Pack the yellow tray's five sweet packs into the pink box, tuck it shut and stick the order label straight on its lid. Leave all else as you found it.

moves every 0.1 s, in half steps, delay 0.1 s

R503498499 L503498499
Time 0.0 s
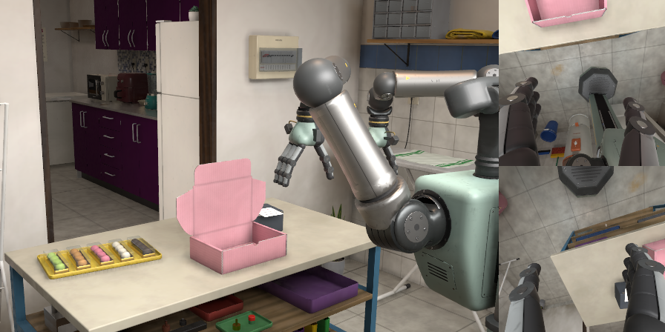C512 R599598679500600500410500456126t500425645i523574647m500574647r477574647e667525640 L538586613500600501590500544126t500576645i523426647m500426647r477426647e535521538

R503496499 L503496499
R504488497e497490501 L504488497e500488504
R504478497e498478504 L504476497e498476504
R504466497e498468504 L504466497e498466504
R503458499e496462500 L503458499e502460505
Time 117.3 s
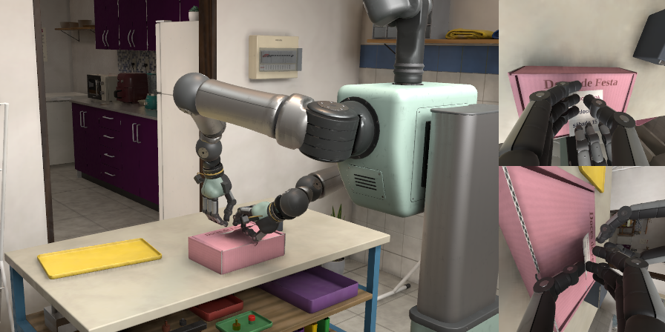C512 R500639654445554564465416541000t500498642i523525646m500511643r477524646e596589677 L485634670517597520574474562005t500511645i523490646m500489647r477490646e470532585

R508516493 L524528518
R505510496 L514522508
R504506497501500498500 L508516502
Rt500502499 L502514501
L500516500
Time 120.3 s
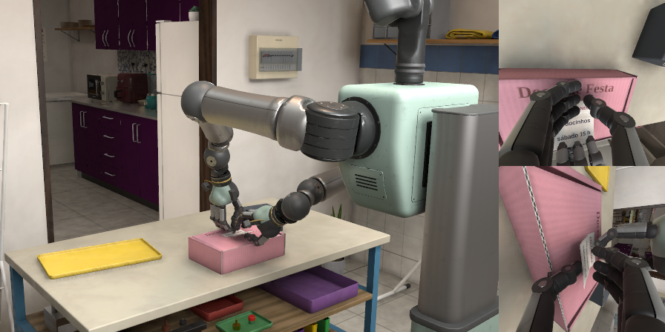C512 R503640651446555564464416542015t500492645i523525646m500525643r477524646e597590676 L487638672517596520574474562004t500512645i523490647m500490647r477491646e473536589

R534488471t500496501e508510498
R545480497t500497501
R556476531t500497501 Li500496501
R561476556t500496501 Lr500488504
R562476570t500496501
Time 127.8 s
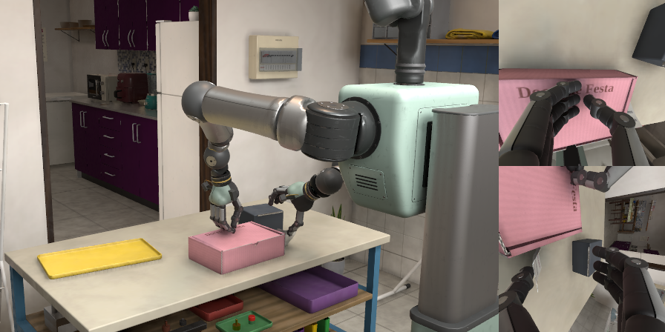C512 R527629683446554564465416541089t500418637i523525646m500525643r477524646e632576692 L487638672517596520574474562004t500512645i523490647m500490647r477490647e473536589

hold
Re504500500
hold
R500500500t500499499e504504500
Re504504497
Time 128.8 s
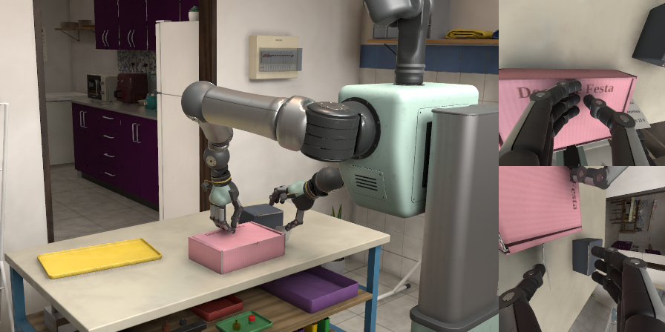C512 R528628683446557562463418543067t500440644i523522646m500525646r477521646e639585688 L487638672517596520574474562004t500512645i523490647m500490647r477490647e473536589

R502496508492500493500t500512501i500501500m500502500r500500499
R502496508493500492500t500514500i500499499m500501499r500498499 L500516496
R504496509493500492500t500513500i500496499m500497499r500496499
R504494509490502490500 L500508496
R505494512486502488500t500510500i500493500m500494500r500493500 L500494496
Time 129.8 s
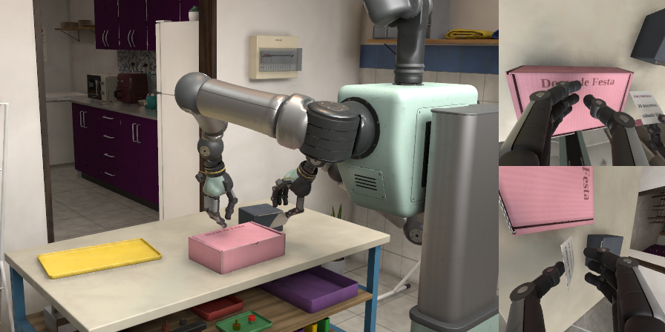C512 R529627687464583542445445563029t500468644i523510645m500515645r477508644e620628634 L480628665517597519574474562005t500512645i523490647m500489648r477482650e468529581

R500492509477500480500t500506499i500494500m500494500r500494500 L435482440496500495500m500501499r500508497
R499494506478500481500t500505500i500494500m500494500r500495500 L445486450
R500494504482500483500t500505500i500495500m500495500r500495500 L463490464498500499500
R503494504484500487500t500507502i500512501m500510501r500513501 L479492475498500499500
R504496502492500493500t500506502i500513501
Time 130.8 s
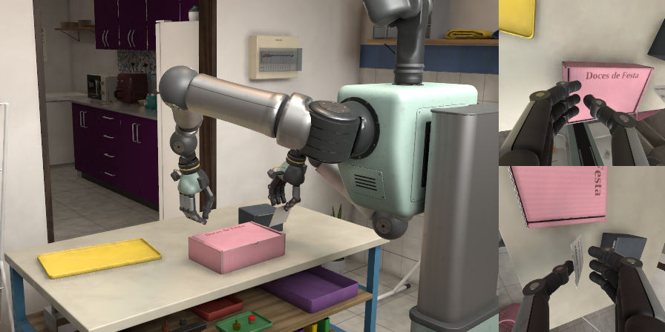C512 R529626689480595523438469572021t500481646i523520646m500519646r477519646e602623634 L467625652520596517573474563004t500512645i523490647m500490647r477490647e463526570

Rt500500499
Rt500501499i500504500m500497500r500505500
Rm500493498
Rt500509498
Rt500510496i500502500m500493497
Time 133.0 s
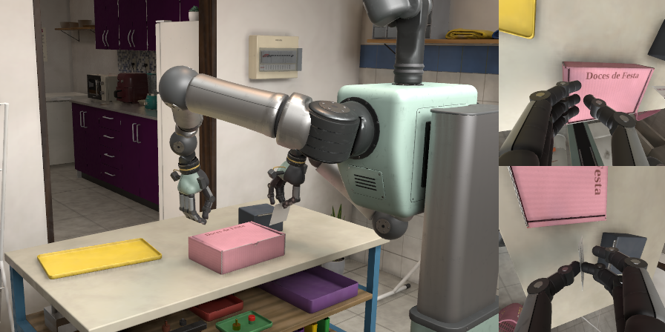C512 R530626689479595524438468571000t500491642i523524647m500506641r477524646e604624634 L467625652520596517573474563004t500512645i523490647m500490647r477490647e463526570

R506480469526502523500
R500480466526500523500
R487482461527500522500
R472486455526500523500
R450494445521498520500
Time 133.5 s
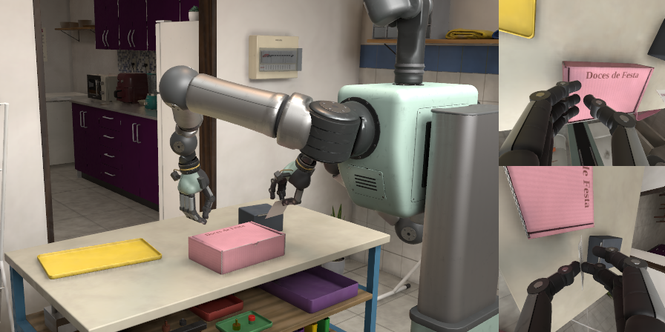C512 R528621680461579547448439560000t500491642i523524647m500506641r477524646e625625644 L467625652520596517573474563004t500512645i523490647m500490647r477490647e463526570

R431498435518498517500
R422502430516500516500
R419502431516500516500
R422502435516498516500
R429500438516498513500
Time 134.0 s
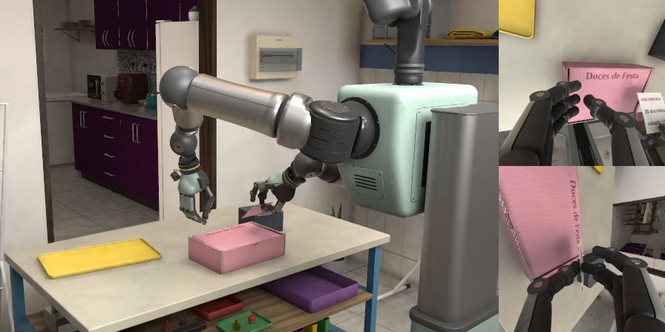C512 R506621661448560561461420546000t500491642i523524647m500506641r477524646e611602673 L467625653520597517573474563004t500512645i523490647m500490647r477490647e463526570

R451500455510500510500
R470498472506500506500
R488498489
hold
hold
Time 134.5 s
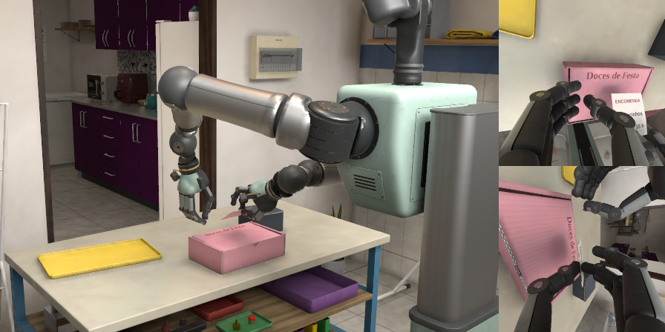C512 R498621654446554564465416541000t500491642i523524647m500506641r477524646e599595674 L467625652520596517573474563004t500512645i523490647m500490647r477490647e463526570

hold
R504518502500494500500 L513502509
R503540504500490500500 L527506522501500503500
R502550505499492502500 L543510535504500505500
R503548504499494502500 L551512544506500506500
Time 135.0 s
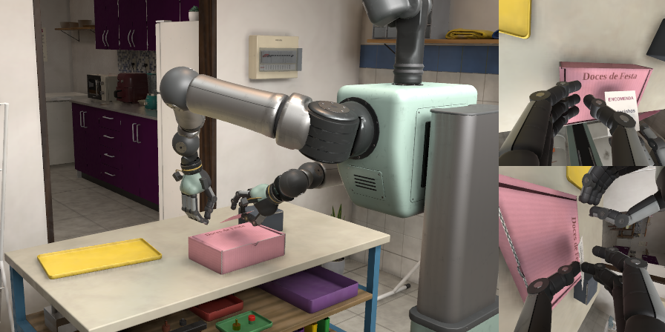C512 R498627655443554562463416540000t500491642i523525647m500506641r477524646e600591677 L470626656519597518574474562004t500512645i523490647m500490647r477490647e465527573

R508540498 L555514546506500506500
R508532493 L555518546506500506500
R508524489 L549520540506500506500
R507520490 L541522534
R506512494 L532522524504500502500
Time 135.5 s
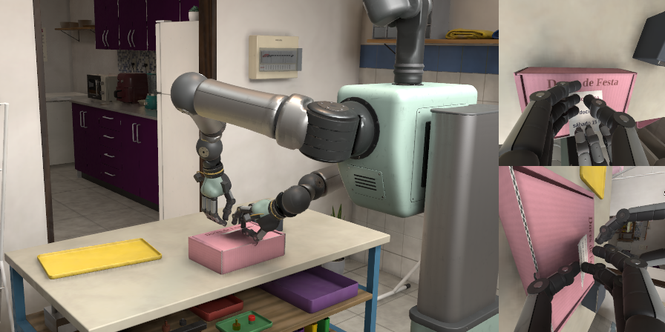C512 R500637654441554560463416539000t500491642i523525647m500506641r477524646e598587679 L483632668514596523575475561004t500512645i523490647m500490647r477490647e470532583

L524520518504500502500
L515512506
hold
L501496498
hold
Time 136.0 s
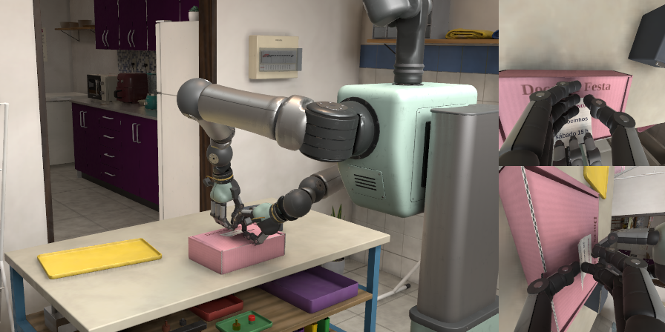C512 R500638654442554560462416539000t500491642i523525647m500506641r477524646e598587679 L487635672513596524575474561004t500512645i523490647m500490647r477490647e471534586

hold
hold
L505506496504500502500
L506514494
L506516494503500504500
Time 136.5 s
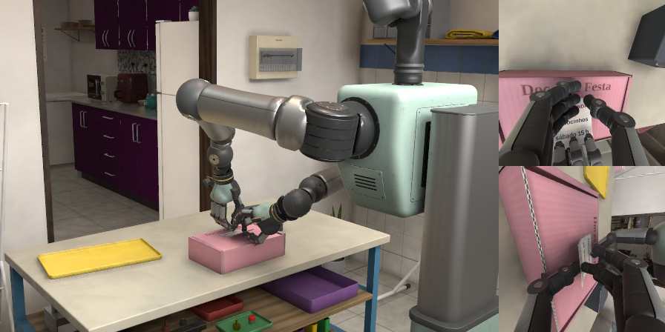C512 R500638654442554560462416539000t500491642i523525647m500506641r477524646e598587679 L488637671513596525575474560004t500512645i523490647m500490647r477490647e470535585

L502514496
L504516497500500500500
L504518497
L505516498r500496503
Lr500494504
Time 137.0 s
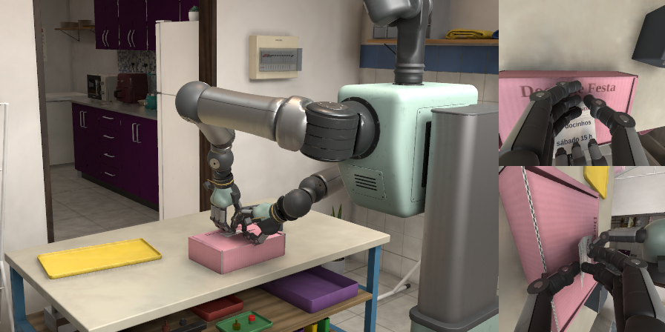C512 R500638654442554560462416539000t500490642i523525647m500506641r477524646e598587679 L487639671512596526576474560002t500512645i523490647m500492645r477495644e470536585

Lr500493504
Lm500497502r500491505
Rt500496503m500505501 Lr500490505
Rm500503500 Lr500489505
Lm500496503r500489506
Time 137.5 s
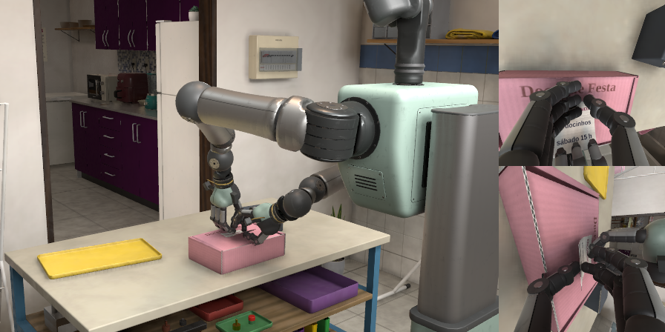C512 R500638653442554560462416539002t500488644i523525647m500508641r477524646e598587679 L487638671512596526576474560003t500512645i523490647m500491646r477494644e470536585

Rt500497502m500503499 Lr500488506
Rt500497502m500504500 Lr500487506
Rm500504501 Lm500496502r500487506
Rt500499501m500505501 Lr500486506
R501500503t500501500m500505501 Lr500485506
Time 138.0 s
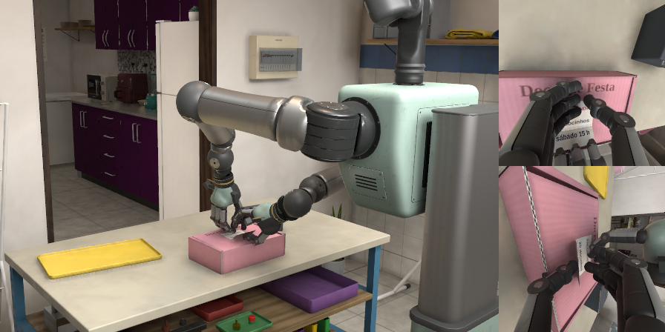C512 R500638653442554560462416539010t500485646i523525647m500513641r477524646e598587679 L487638671512596526576474560004t500512645i523490647m500490647r477493645e470536585

Rt500503498m500505501 Lr500485506
Rt500503498m500505501 Lr500484506
Rt500502498m500505501 Lm500496502r500483506
Rt500502497m500505500
Rt500502498m500504500 Lr500482507
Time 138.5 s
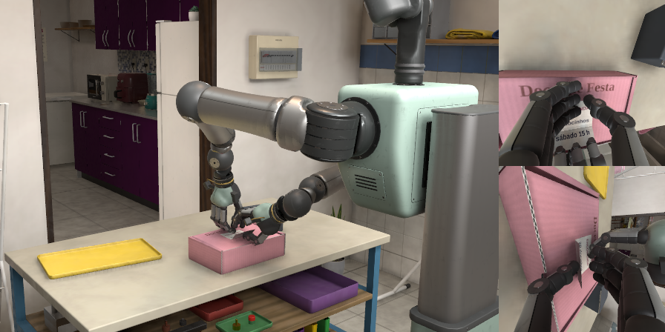C512 R500638654442554560462416539015t500487645i523525647m500520643r477524646e598587679 L488638671512596526575474560004t500512645i523490647m500490647r477493645e470536585

Rm500505500 Lr500482507
Rt500502499 L504520497r500481507
Rt500502500 L504524497e503510506
R505498496t500503501 Lm500497501r500480507
R507498495t500504500
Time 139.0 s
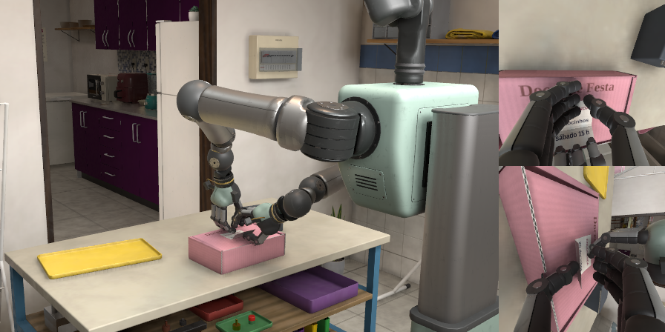C512 R500638653442554560462416539020t500487645i523525647m500525643r477524646e597587679 L488638671512596525575474560004t500512645i523490647m500490647r477493646e471535586

R508498493t500504500 Lr500479507
R509496491 Lr500478507
R511496488
R511496488t500505497 Lr500477507
R508496489t500504497 Lr500476507
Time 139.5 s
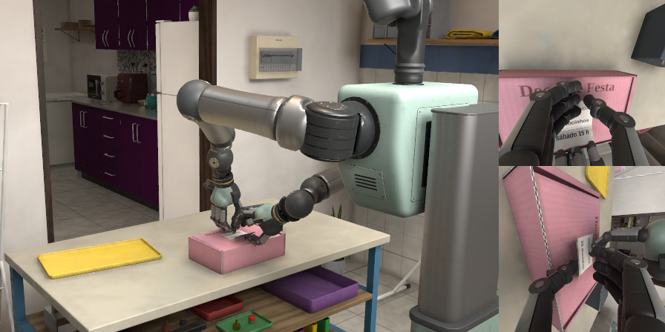C512 R501638652442554561463416539021t500486647i523525647m500525643r477524646e597587679 L488638671513596525575474560004t500512645i523490647m500490647r477493645e471535586

Rt500502497 Lr500475507
Rt500501497
Lr500474507
R507496492t500503497
R507496490t500505497 Lm500497501r500473507
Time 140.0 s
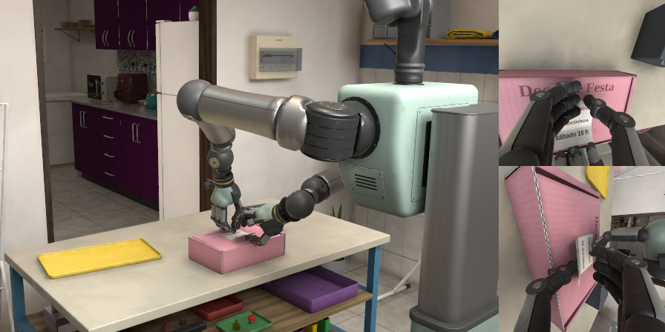C512 R502638651441554560463416539021t500486644i523525647m500525643r477524646e597587679 L488638671513596525575474561005t500512645i523490647m500489647r477492645e471535586

R508498493t500503499m500499501
R506500494t500500501m500497501 Lr500473507
R506500494t500499502
R506500494m500498501 Lm500499501r500473508
R506500494
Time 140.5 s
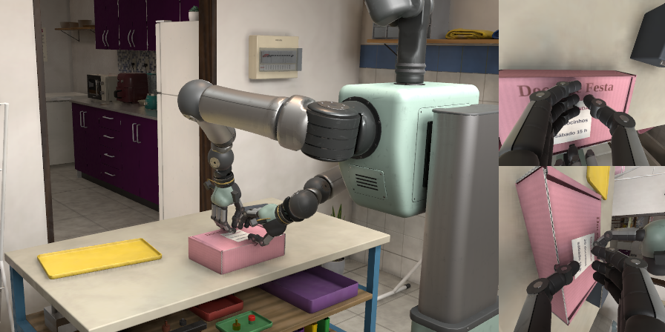C512 R504638649442554560462416539017t500487645i523525647m500522644r477524646e597587678 L488638671513596525575474560006t500512645i523490647m500489647r477491646e471535586

R506498494m500500501 Lr500472508
R506498494m500500501 Lm500500501
Rm500501501
Rm500501501
Rm500501501
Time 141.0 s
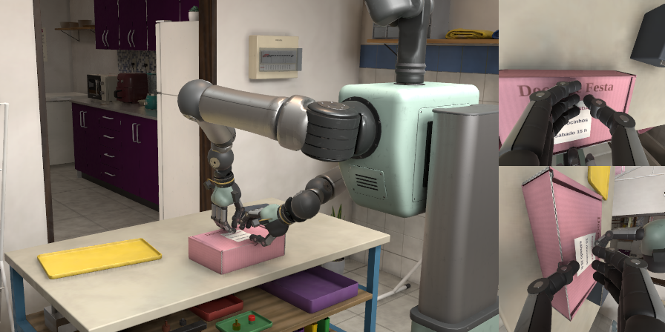C512 R505637648442554560463416539019t500487645i523525647m500523646r477524646e597587678 L488638671513596525575474561005t500512645i523490647m500489647r477491646e471535586

Rm500501501 Lr500471508
Lm500500499
hold
hold
R499502502
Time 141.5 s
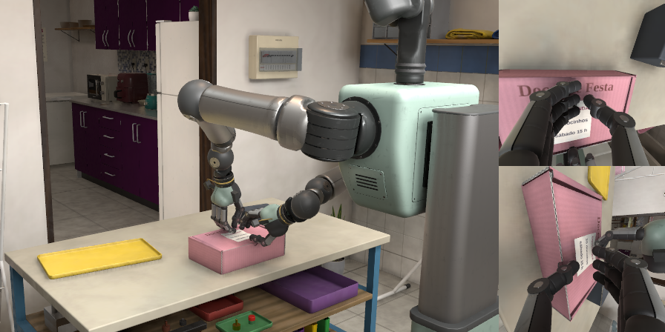C512 R505637648442554560462416539019t500487645i523525647m500524646r477524646e597587678 L488638671513596525575474561004t500512645i523490647m500490646r477491646e471535586

hold
hold
hold
R507486495t500490500i500497500m500497500r500497500 L502502496r500470507
R516472495t500486500i500501500m500501500r500501500 L504482493
R537470516t500484500i500504500m500505500r500505500e542504516 L517472473496500498500
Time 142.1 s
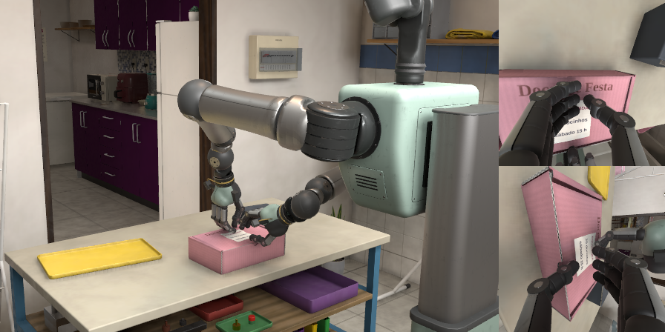C512 R506635648442555560462416539025t500481645i523523646m500523646r477523646e599588679 L488636671513596525575474560005t500512645i523490647m500490646r477480650e471533585

R554472539t500486500i500509500m500509500r500509500 L535474453492500493500r500481503
R562476554t500487500i500511500m500511500r500510500 L541492454492500493500r500508498
R560478565t500487500i500511500m500511500r500511500 L531512464492500493500r500522495
R556480574t500487500i500511500m500511500r500511500 L518526480r500524494
R548482579t500487500i500512500m500512500r500512500 L506528494498500499500r500516496
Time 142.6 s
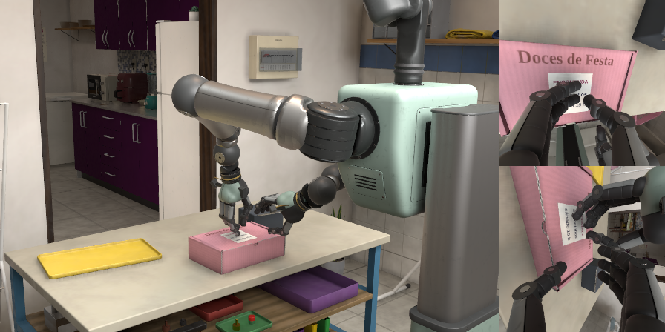C512 R521628663441554560462416539059t500461645i523538647m500538646r477538647e620582688 L496636662518597519574474562004t500511645i523490647m500490646r477482649e468533582

R540484572t500487500i500512500m500512500r500512500 L503526499
R535484565t500488500i500512500m500512500r500512500 L501520498
R526488544 L502514496m500500501
R515494526 L504510497
R505498512 L510492503r500497501
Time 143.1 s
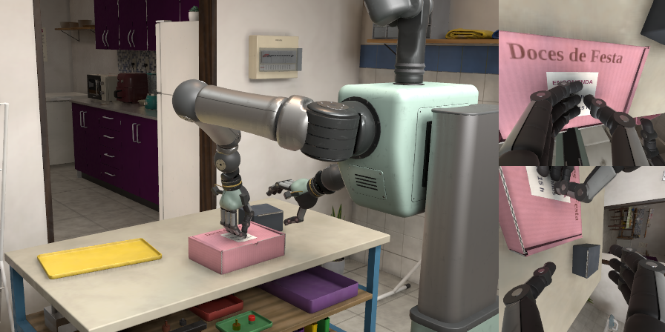C512 R529625678441554560462416539088t500447645i523552647m500552647r477552647e636575692 L496639662518597519574474562003t500512645i523492645m500492646r477492646e468535582

R502500505 L518476510i500497502
L524482518i500498501
L526502519i500499500
L518520510i500500499
L504524502r500501500
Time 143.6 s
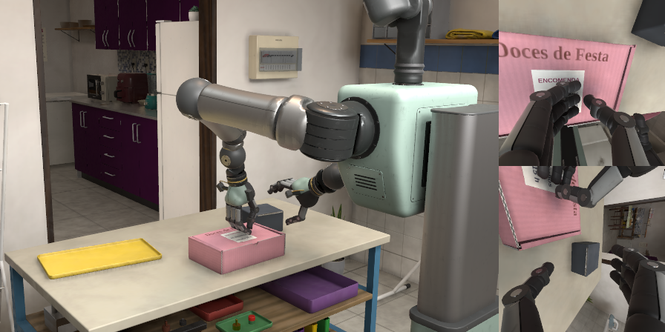C512 R529625679442554560463416539089t500446645i523553647m500553647r477553647e637575692 L501638666518597518574474562004t500512645i523489647m500490647r477489647e471535587

L499516497
L499510497i500499501m500498501r500499501
L496492495i500498502m500497501
L489474487i500497502m500496501r500497501
L468474471
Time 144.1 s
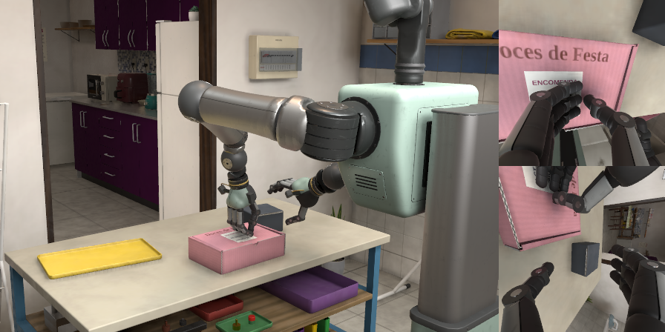C512 R529625680442555560462416540089t500446645i523553647m500553647r477553647e636575692 L500637665518597518574474562004t500512645i523490647m500490646r477490647e470534585

L453486456m500499500
L458504459i500501500
L475518475i500501500m500501500
L491526491e499512502
L500522500r500501500e507510513
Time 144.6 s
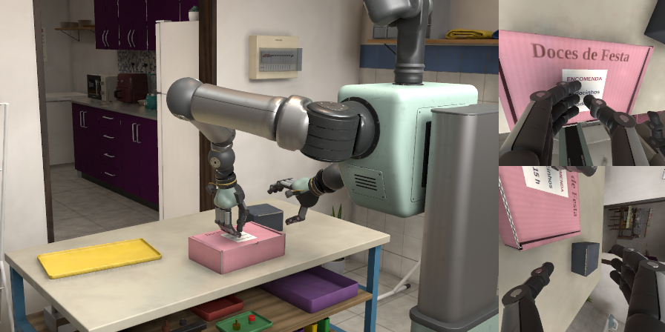C512 R529625679442554560462416539089t500446645i523553647m500553647r477553647e636575692 L491639657518597519574474562004t500512645i523491646m500490646r477490646e466534578

L503514499
Li500497501m500498501r500498501
Lr500497502
Li500495502m500497502
L504508500t500502500i500492502m500494502r500493502
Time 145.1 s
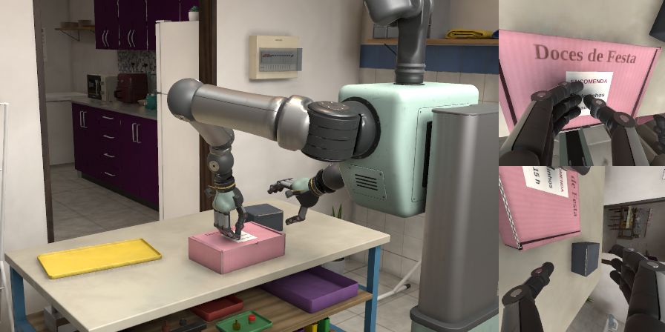C512 R529625679442554560462416539089t500446645i523553647m500553647r477553647e636575692 L491639657518597519574474562002t500512645i523493645m500492645r477493645e466534578

L504494500t500506500i500487503m500489503r500489503
L501476498t500509500i500482502m500484502r500484502
L490450490t500511500i500480501m500481501r500481501
L476432478t500512500i500488500m500488500r500488500
L457438463t500512500i500493499m500492499r500492499
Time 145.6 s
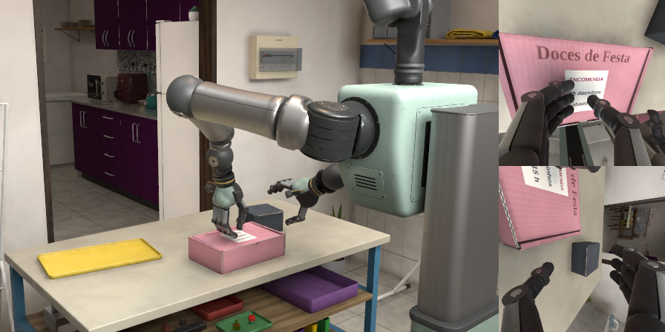C512 R529625680442555560462416540089t500446645i523553647m500553647r477553647e637575692 L490632657518597519574474562028t500521645i523474647m500475647r477475647e465528574

L439450453t500512500i500494499m500494499r500493499
L434460450t500512500i500492500m500492500r500491500
L431464451t500512500i500490500m500490500r500490500
L438468455t500513500i500489500m500489500r500489500
L447470460t500513500i500489500m500488500r500489500
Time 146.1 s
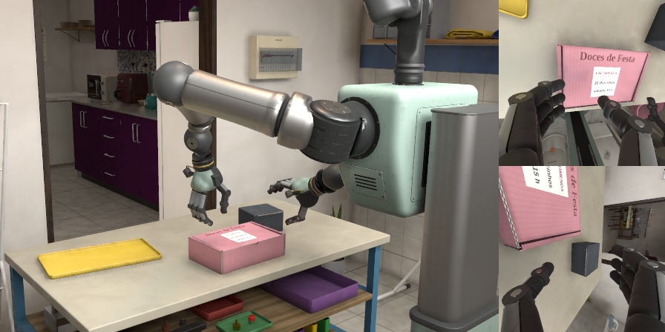C512 R529625679442554560462416539089t500446645i523553647m500553647r477553647e636575692 L473620644518597519574474562057t500538645i523463647m500463647r477463647e460522558

L463478471t500513500i500489500m500488500r500488500
L478486481t500511500i500490500m500489500r500489500
L491492491i500493500
hold
hold
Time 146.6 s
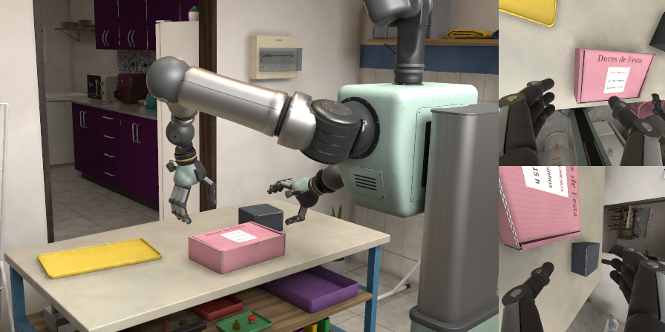C512 R529625679442554560462416539089t500446645i523553647m500553647r477553647e636575692 L465615638518597519574474562088t500553645i523448647m500447647r477447647e459521553

hold
hold
hold
hold
hold
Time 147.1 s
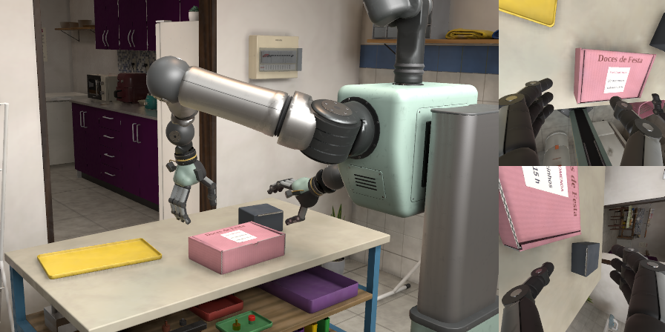C512 R529625679442554560462416539089t500446645i523553647m500553647r477553647e636575692 L465616638518597519574474562089t500554645i523447647m500447647r477447647e459521553

hold
hold
hold
hold
hold
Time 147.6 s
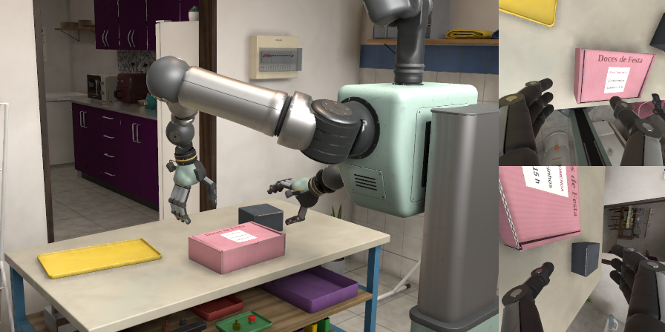C512 R529625679442554560462416539089t500446645i523553647m500553647r477553647e636575692 L465616638518597519574474562089t500554645i523447647m500447647r477447647e459521553

done
